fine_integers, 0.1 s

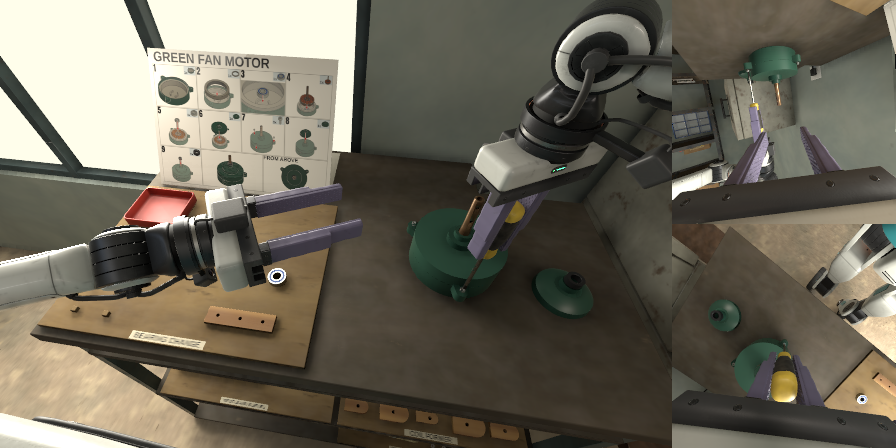R 459 -138 179, 0 -1 -100, -54 84 -1, 29. L 437 70 224, 54 -84 -6, 84 54 0, 60. Base. Head 12 49. Camera 147 16 533, 64 14 -75, 21 -98 0
45921,-13772,17871,-8802,30155,-178,2885,43702,6969,22402,8087,14851,-7624,5974,0,0,0,2103,8513

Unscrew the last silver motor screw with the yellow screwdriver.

45906,-13673,18171,-2479,31338,-175,4,43698,6961,22431,8088,14846,-7624,5974,-3,-3,-1,2099,8510
